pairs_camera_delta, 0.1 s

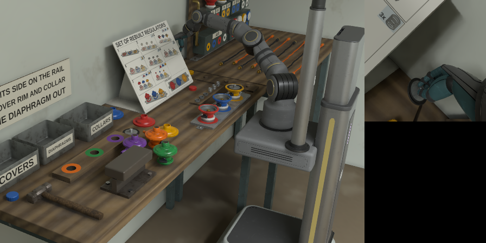R -26 -322 2464, -4 90 42, -88 -23 41, 3, tips 12 32 104, 21 47 106, 5 47 105. Base. Camera 850, 4 -90 -42

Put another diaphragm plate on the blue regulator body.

position x=+32 y=-13 z=-28 rotation rx=-0.1 ry=+1.6 rz=+0.7 grip=-2 thumb thumb_x=+2 thumb_y=+14 thumb_z=-5 index index_x=-3 index_y=-9 index_z=-3 middle middle_x=+0 middle_y=-7 middle_z=-3 | base forward=+0 left=+0 turn_left=+0.0
